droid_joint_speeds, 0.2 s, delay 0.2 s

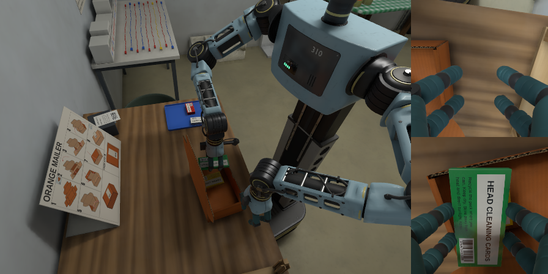R joints 57 25 -90 97 58 -81 6, 391 -45 112, 0 0 -100, 36 93 -1, 49, tips 19 -32 131, 19 33 131, -19 33 131, -19 -33 131. L joints 83 56 -110 115 75 -69 -38, 401 217 171, 0 0 -100, 17 99 0, 35, tips 19 25 131, 19 -25 131, -19 -25 131, -19 25 131. Torso joints 853. Base. Camera 680 408 897, -31 -57 -76, -88 48 0

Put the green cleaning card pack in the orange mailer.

[0.04, -0.71, 0.04, -0.88, 0.05, 0.04, -0.41, 0.69, 0.000, 0.000, 0.000, 0.000, 0.000, 0.000, 0.000, 0.000, 0.000, 0.000, 0.000, 0.000, 0.00, 0.00, 0.00, 0.00, 0.00, 0.00, 0.00, 0.69, 0.000, 0.000, 0.000, 0.000, 0.000, 0.000, 0.000, 0.000, 0.000, 0.000, 0.000, 0.000, 0.000, 0.000, 0.000, 0.00]
